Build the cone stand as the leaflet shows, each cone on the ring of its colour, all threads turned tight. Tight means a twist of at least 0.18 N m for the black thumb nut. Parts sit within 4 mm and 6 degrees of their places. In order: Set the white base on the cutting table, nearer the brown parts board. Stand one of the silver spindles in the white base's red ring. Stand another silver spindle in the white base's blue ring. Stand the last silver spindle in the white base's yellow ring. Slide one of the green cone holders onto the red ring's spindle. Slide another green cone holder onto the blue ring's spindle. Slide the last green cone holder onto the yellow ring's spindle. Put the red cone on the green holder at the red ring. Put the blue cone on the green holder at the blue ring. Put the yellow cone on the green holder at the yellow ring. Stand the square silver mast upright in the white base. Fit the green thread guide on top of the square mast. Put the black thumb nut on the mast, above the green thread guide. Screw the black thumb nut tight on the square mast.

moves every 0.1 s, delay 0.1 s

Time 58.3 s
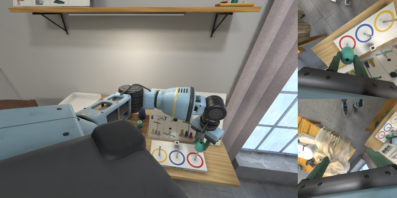C535 R592539253500600501439500579110e608519186 L556625341501600500439500580036e480570355 E553534

L499509500499500500500
L499512500
L500517500
L500521500
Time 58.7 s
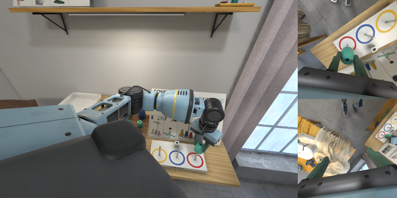C535 R592539253500600501439500579110e608519186 L556629341501600499439501580036e480572355 E553534

L500527500e501508497
L500533500
L501532499
L500527499
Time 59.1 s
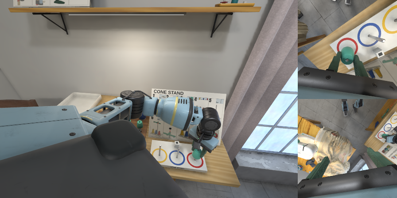C535 R592539253500600501439500579110e608519186 L556642341500600499439501580036e480576354 E553534

L500518500
L500513500
L500507500
L500503500
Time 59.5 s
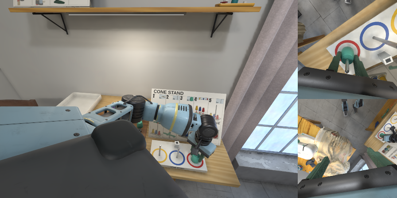C535 R592539253500600501439500579110e608520186 L556649341501600499439501580036e481580352 E553534

hold
hold
L500501500500500500528
hold
hold
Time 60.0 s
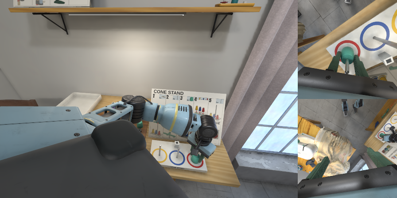C535 R592539253500600501439500579110e608520186 L556650341501600499439501580044e481581352 E553534

hold
hold
hold
L500490500
L500473500
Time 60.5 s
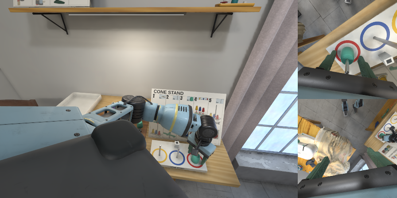C535 R592539253500600501439500579110e608519186 L556650341501600499439501580064e481581352 E553534

L500457501
L498448502500501500500e496475509
L487452504
L471465509500502500500
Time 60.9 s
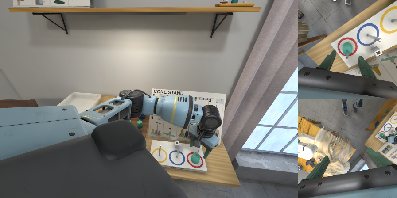C535 R592539253500600501439500579110e608520186 L556634342501600499440501580064e480574354 E553534

L456483513500503501500
L448497515500503501500
L446505515499503500500
L446507516499503500500
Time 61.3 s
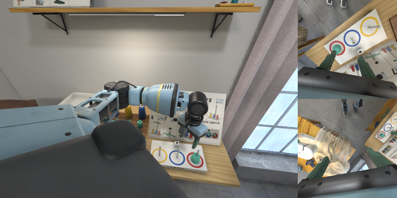C535 R592539253500600501439500579110e608520186 L539624346501600500443501582064e463569359 E553534

L446507516500503501500
L446507515500503501500
L445508516500504500500
L446507516500504500500
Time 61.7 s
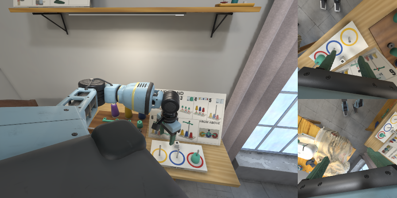C535 R592539253500600501439499579110e608520186 L515627353500600499447501585064e439565359 E553534

L445507516500503500500
L446507515500503500500
L446507515500503501500
L445507516500503501500
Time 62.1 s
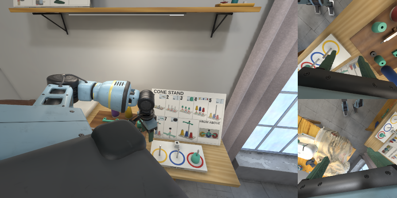C535 R592539253500600501439499579110e608520186 L492630360501600499451501587064e418558352 E553534

L445508516500503500500
L446510516501503500500e470482477
L456516513
L472524508500502500500
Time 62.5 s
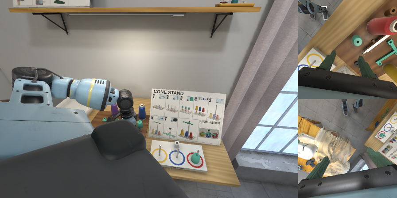C535 R592539253500600501439499579110e608520186 L468634366500600500455500589064e402548342 E553534

L486522504
L495512501500501501500
L499503500
hold
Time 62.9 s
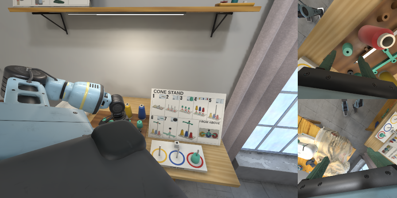C535 R592539253500600501439500579110e608519186 L460642368500600500457500590064e400547341 E553534

hold
L500512500
L500523500
L500526500
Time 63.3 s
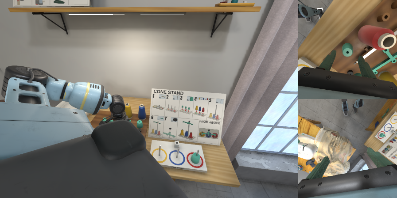C535 R592539253500600501439500579110e608519186 L460643369500600500457500590064e401548342 E553534

L500522501
L500514500
hold
hold
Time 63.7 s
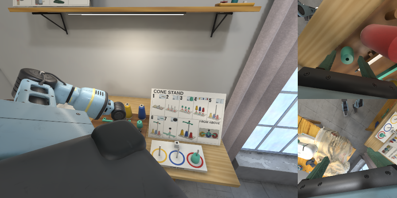C535 R592539253500600500439500579110e608519186 L460653369500600500457500590064e404551344 E553534

hold
L501500500500500499460
L501500500500500499460
L500500500500500500460
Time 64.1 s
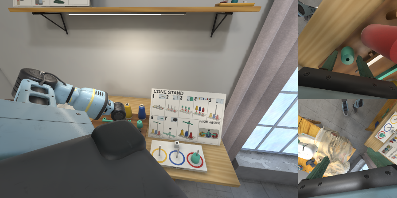C535 R592539253500600501439500579110e608519186 L460653369501600500457500590048e404551344 E553534

L499500500500500500460
L500500500
hold
L502491499
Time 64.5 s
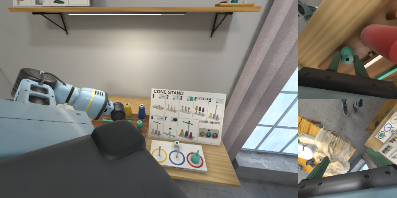C535 R592539253500600501439500579110e608519186 L460653369501600500457500590037e404551344 E553534

L505476498500499500500
L514466496500497501500
L527466491500497501500
L539471487500497500500
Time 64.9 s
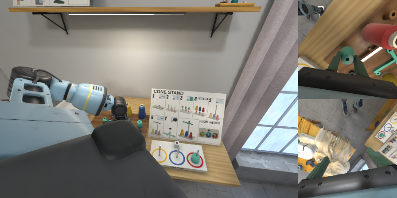C535 R592539253500600501439500579110e608519186 L465642367500600500455500589037e403549343 E553534

L546477485500497500500
L547480485500497500500
L548481484500496500500
L548481483500496500500
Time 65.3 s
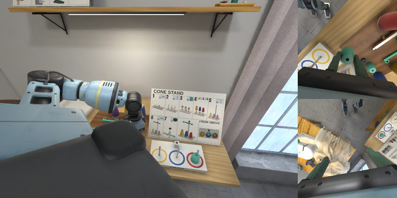C535 R592539253500600500439500579110e608519186 L484632361500600501451500587037e410553348 E553534

L548482484499497500500e538513518
L547482484499497500500
L548481484500497500500
L548482483500497500500
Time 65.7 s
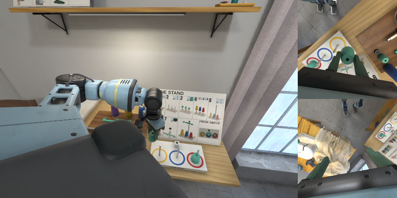C535 R592539253500600501439500579110e608519186 L504624354500600500446500584037e426560356 E553534

L548481484500496500500
L547486484500496500500
L547496484500497500500
L538509487500497500500
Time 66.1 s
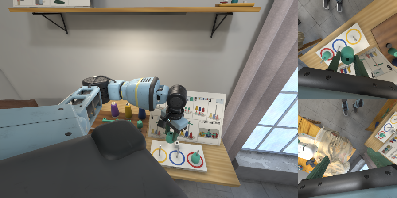C535 R592539253500600500439500579110e608520186 L525618347500600500442500581037e447564360 E553534

L522522492
L508523497500499499500e507507499
L501513500500499499500
hold
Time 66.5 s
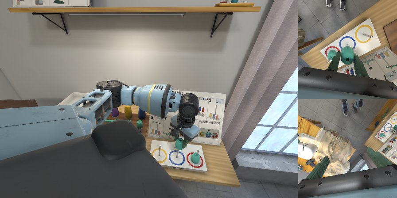C535 R592539253500600500439500579110e608519186 L533625344500600500440500580037e458568359 E553534

hold
L500500499
L501502500
L501504500500500499500
